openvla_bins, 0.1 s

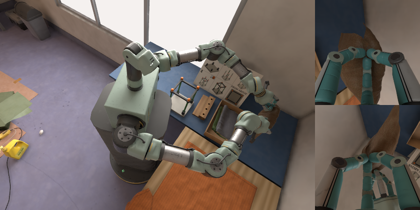R 598 123 894, 75 22 63, -35 -67 66, 1, tips 0 -7 145, 10 6 144, -6 4 144. L 690 3 975, 75 47 47, 66 -42 -63, 5, tips 0 7 145, 9 -7 144, -11 -7 144. Base. Camera 1875, 7 -53 -85

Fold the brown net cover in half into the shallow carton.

133 137 135 127 130 127 0 128 128 128 128 128 128 128 128 128 133 137 135 127 129 128 0 128 128 128 128 128 128 128 128 128 128 128 128
